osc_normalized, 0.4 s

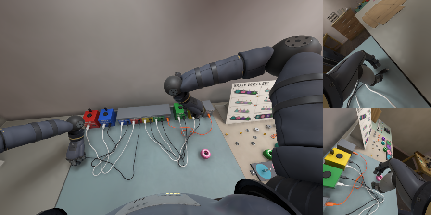R 440 -200 232, 5 -2 -100, -23 -97 0, 25, tips 15 27 125, 24 67 125, 6 67 125, -10 41 66, -22 40 59. L 360 423 37, 2 10 -99, 99 -15 1, 25, tips 15 -26 124, 23 -66 125, 6 -67 125, -10 -40 66, -22 -40 59. Base. Head -7 50. Camera 127 -9 680, 64 -8 -77, -12 -99 0

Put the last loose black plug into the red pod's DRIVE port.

[0.000, 0.000, 0.000, 0.000, 0.000, 0.000, 0.47, 0.000, 0.000, 0.000, 0.000, 0.000, 0.000, 0.000, 0.000, 0.000, 0.000, 0.000, 0.000, 0.000, 0.000, 0.000, 0.009, 0.019, -0.114, 0.004, 0.006, 0.000, 0.47, 0.000, 0.000, 0.000, 0.000, 0.000, 0.000, 0.000, 0.000, 0.000, 0.000, 0.000, 0.000, 0.000, 0.000, 0.000, 0.000, 0.000, 0.000, 0.000, 0.000]
